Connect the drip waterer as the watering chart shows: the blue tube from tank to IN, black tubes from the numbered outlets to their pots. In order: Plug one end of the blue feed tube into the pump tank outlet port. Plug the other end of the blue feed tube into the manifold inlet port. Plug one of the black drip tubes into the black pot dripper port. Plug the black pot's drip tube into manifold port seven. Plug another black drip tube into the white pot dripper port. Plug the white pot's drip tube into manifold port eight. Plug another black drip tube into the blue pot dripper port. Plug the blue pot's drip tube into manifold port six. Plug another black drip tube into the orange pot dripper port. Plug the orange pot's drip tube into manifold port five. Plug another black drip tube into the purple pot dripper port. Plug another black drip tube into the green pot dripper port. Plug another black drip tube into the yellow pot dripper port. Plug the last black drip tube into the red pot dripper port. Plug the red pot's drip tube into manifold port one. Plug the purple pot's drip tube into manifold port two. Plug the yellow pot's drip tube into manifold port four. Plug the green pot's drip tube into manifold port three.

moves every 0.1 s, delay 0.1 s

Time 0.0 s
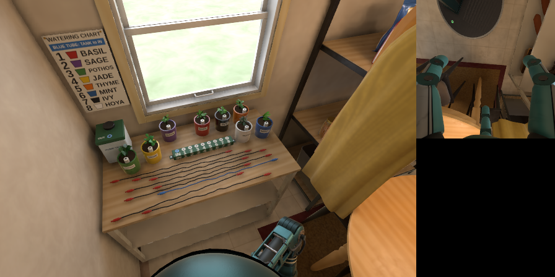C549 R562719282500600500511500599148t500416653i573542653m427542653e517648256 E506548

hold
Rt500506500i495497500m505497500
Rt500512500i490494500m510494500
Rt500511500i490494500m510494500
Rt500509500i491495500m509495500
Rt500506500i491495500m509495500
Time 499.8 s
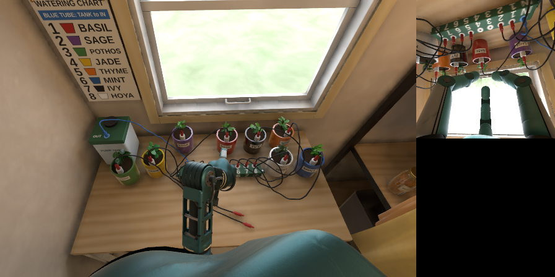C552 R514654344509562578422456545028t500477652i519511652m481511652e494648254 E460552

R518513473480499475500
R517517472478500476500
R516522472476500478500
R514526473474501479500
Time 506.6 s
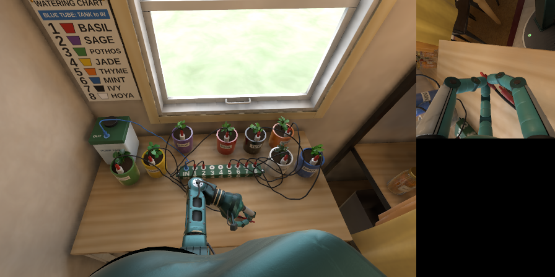C552 R540697311564575482430566528003t500494645i511506650m490506650e493646265 E460552

R497456526522499506500
R494461528527501508500
R493468528529502510500
R492476528530503512500
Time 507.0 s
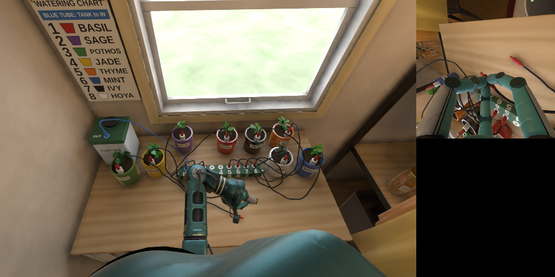C552 R538680322556582509424546546003t500494645i511506650m490506650e493647260 E460552

R491482528529505514500
R489487528528506516500
R488491528527507517500
R488495527526509519500
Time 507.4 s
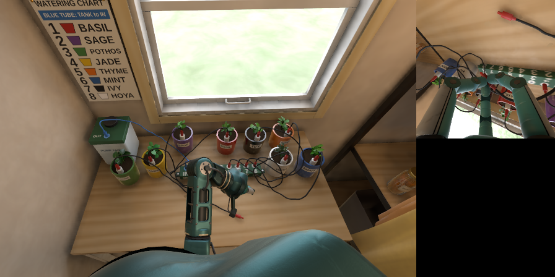C552 R533673335540582540423507563003t500494645i511506650m490506650e494647260 E460552

R487497527524511521500
R486499526521512522500
R486502525519513523500
R486506524516515524500
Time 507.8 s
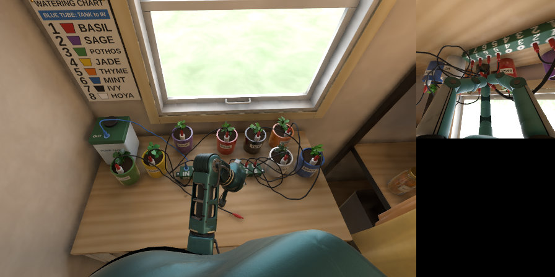C552 R527672347525575561439463570003t500494645i511506650m490506650e495646262 E460552

R485509524513516525500
R485513525510516526500
R485520526508516526500
R486527526506515523500
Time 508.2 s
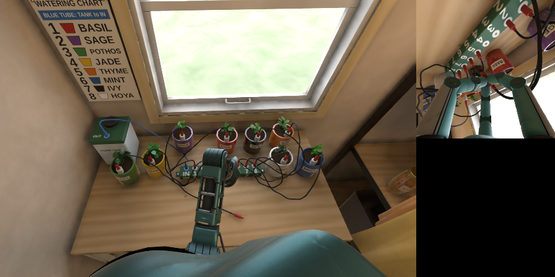C552 R521677358514570570475434571003t500494645i511506650m490506650e497645267 E460552

R488532524505514520500
R491532519504510514500
R494530514503505508500
R497524507501502503500
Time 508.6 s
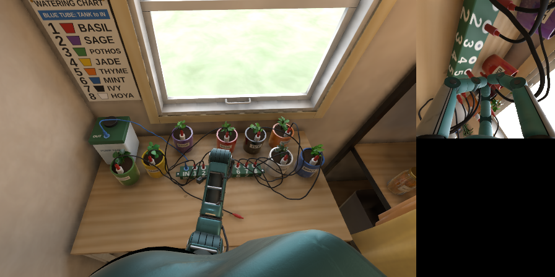C552 R516690367510568573505427568003t500494645i511506650m490506650e499643272 E460552

R500517501500500501500
R500509499
hold
hold
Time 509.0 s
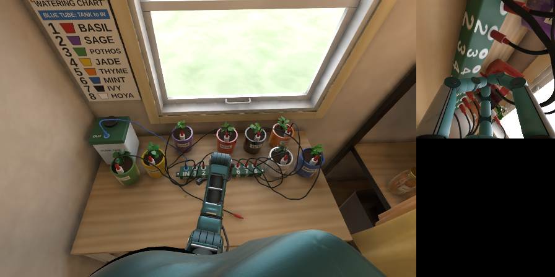C552 R516696368509568573507427568003t500494645i511506650m490506650e499642273 E460552

hold
hold
hold
hold
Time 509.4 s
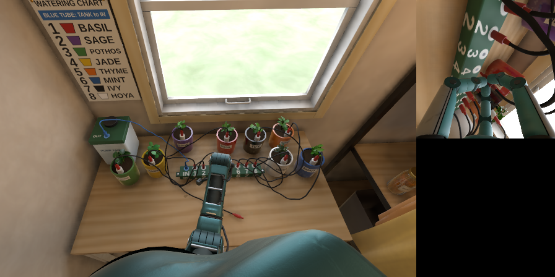C552 R516696368509568573506427568003t500494645i511506650m490506650e499642273 E460552

R500503499501500499500
R501506498503499499500
R500509498
R500509498
R500509500
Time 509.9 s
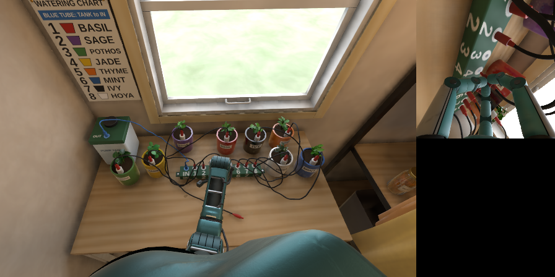C552 R516698368509566575505425566003t500494645i511506650m490506650e499643271 E460552

R500508500
R499506499
hold
hold
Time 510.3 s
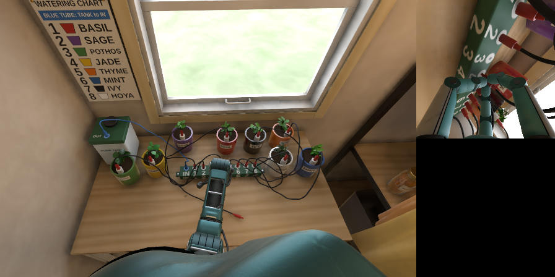C552 R516700368509565575505424565003t500494645i511506650m490506650e499643272 E460552

hold
hold
R500507499
R499511500
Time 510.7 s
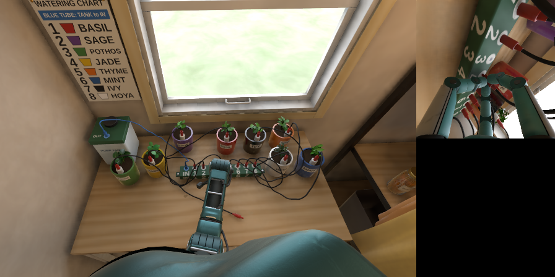C552 R516700368509565575505424565003t500494645i511506650m490506650e499643271 E460552

R499514499
R499515499
R499513499498500500500
hold
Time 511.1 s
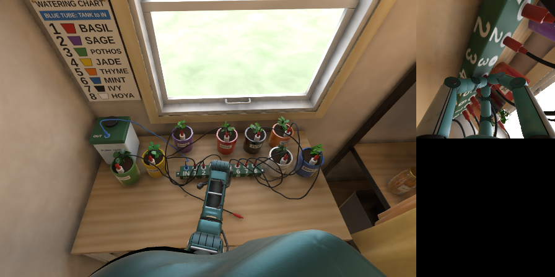C552 R516702369509564576505424564003t500494645i511506649m490506650e499643273 E460552

Rt500502500
Rt500504499
R499510498i472484478m528484477
R499508498t500500499i489494494m511494494
R499506498t500498500i500500501m500500501
R499503499t500497500i501501500m499500500
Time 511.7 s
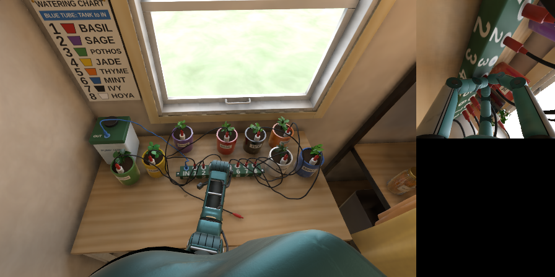C552 R516702369509564576505424564002t500496645i511506650m490506650e499643272 E460552

R500500500t500496501i502501500m499501500
R500499501t500495501i502501499m499501499
Rt500495502i502501500
R499498497t500495502i502501500m499501500
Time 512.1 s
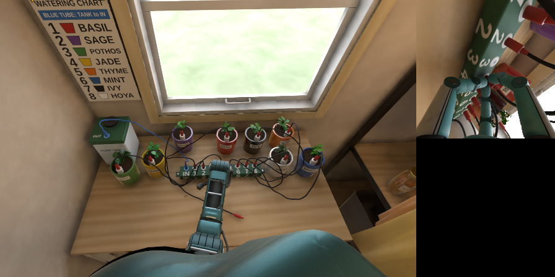C552 R516703367509566575505425566006t500494644i512507650m488507650e499643271 E460552

R498496492t500495502m499501500
R498492486
R498488483t500495503i503502501m496502501
R498484480t500493504i504502502m495503502
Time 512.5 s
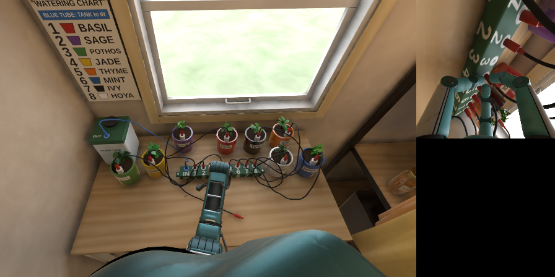C552 R515701364509566575505425566012t500488646i514508650m487508650e499644268 E460552

R498480478t500492504i504502502m495503502
R498473473500499499500t500494503
R499467468500498496500t500496502i502501501m498501501
R505464464500493488500
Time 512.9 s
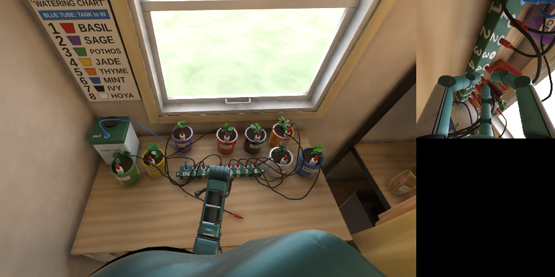C552 R514692355509566575504425566024t500480651i518510652m482510652e497647259 E460552

R511463463498488481500
R514467465496486477500
R516473468494486475500
R517481470490486474500
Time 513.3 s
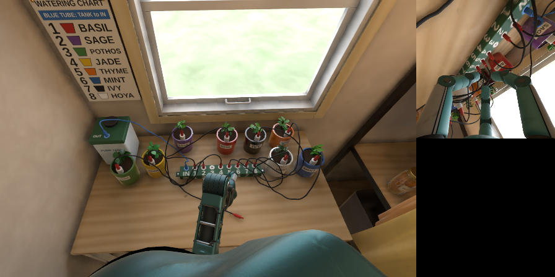C552 R518677340513565574478429567027t500478652i519511652m481511652e495649248 E460552

R517488473487486474500
R516494475485487475500
R516498478482488476500
R515502480480489478500
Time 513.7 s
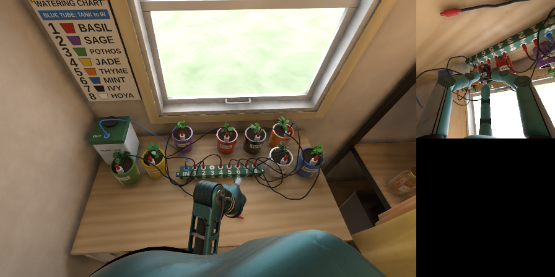C552 R525671327523571567442455568027t500478652i519511652m481511652e493649241 E460552

R514505483478490480500
R512508486476491481500
R511510489475492481500
R509512491474493482500
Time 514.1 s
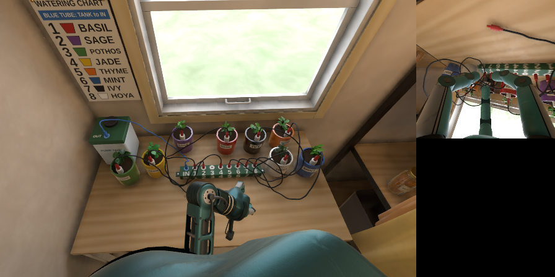C552 R531673319537580547424497565027t500478652i519511652m481511653e493649242 E460552

R507513494474494484500
R504515496473494486500
R500517499472494487500
R495520503473495488500
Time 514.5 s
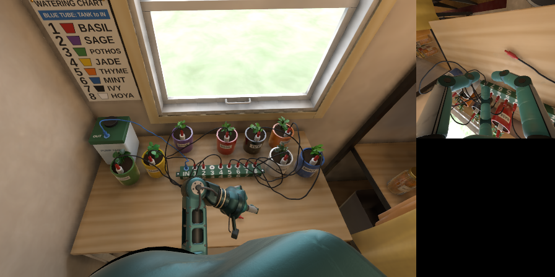C552 R535679316553582520423538551027t500478652i519511652m481511653e493649248 E460552

R491523507475497490500
R486524510479498493500
R481525511482498495500
R479524511487499498500
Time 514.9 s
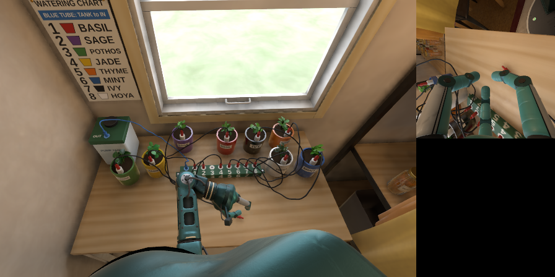C552 R532688317565576494428564528027t500478652i519511652m481511653e491647261 E460552

R480522509492501500500
R485519504496502501500
R491517500498503501500
R498513496500503500500
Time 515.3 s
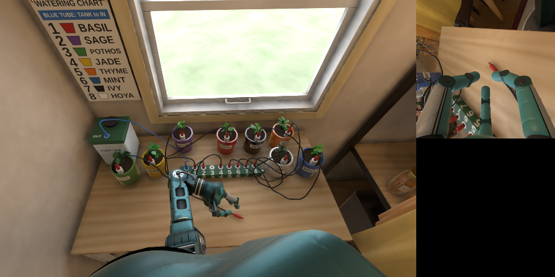C552 R524697320567572483430569519027t500478652i519511652m481511653e486642274 E460552

R502509494500503500500
R503505495
R501502498
hold
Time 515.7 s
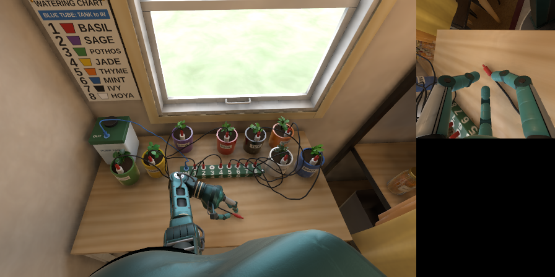C552 R524701319566572480431569521027t500478652i519511652m481511653e486641277 E460552

R500500500
hold
R500504500e500504501
R500510500e500509501
R500512500e500512500
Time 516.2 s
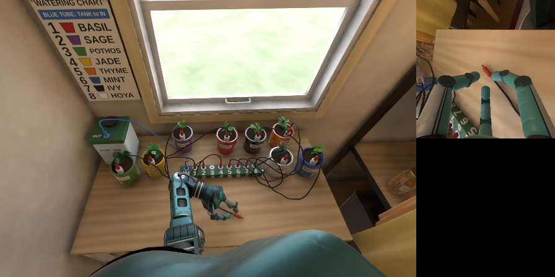C552 R524701319566572480431569521027t500478652i519511652m481511653e486640277 E460552

R500507500e500509500
R500502500
hold
hold
hold
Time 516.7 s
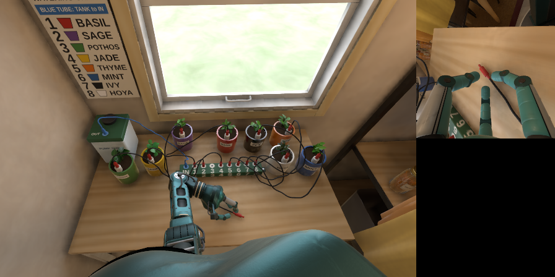C552 R524701319566572480431569521027t500478652i519511652m481511653e486641276 E460552

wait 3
R505502499500501499500
R509504498500503499500
R512505498500504500500
R511505498500503500500
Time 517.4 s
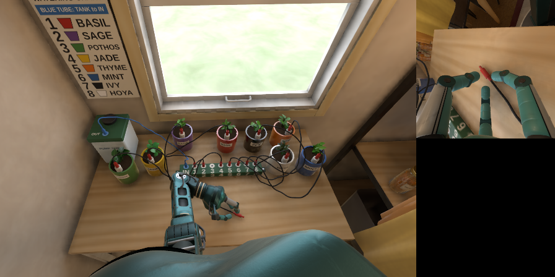C552 R526702318566572479432570522027t500478652i519511652m481511653e486640278 E460552

R511507497500502500500
R510509496
R507509497
R504507499
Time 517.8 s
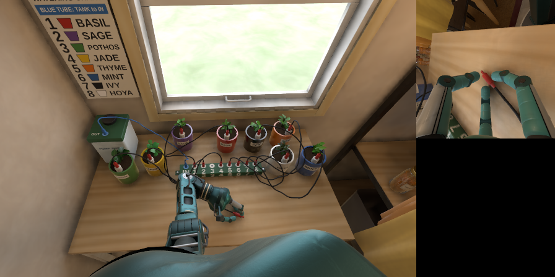C552 R530705317565572477432569525027t500478652i519511652m481511653e488639280 E460552

R502505499
Rm497502501
Ri503502502
Rm496502502
Rt500502501i501501502m499501502
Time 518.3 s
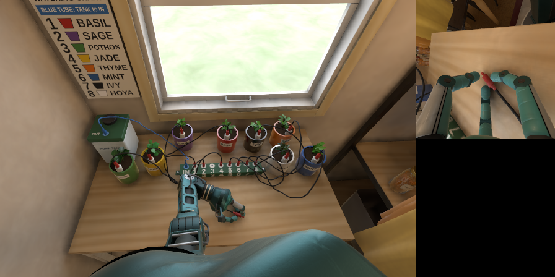C552 R531706317566572477433570525024t500478652i517510651m483510651e489639281 E460552

Rt500504501i499499502m501499502
Rt500504500i498499501m502499501
Rt500506500i498499501m503498501
Rt500506500i498499501m503498501
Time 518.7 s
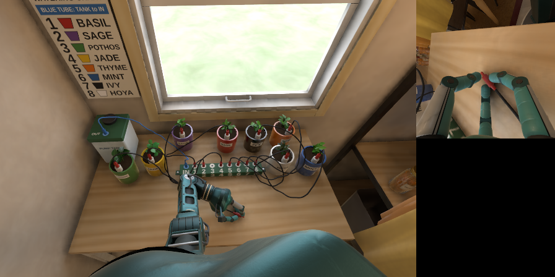C552 R532706317566572477433570525017t500482653i514508651m486508651e489639281 E460552

Rt500505500i502501501m498501501
Rt500501499i501501500m499500500
Rt500507495i491495495m510494494
Rt500518489i478487486m523487485
Rt500527481i466481472m534480471
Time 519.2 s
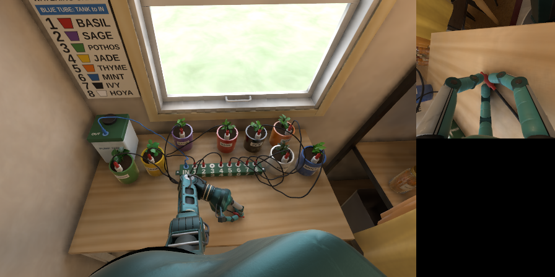C552 R532706317566572477432569525011t500488651i513507651m487507651e488639281 E460552

Rt500523484i465480468m536479467
Rt500520486i465480468
Rt500516488m535480467
Rt500515490
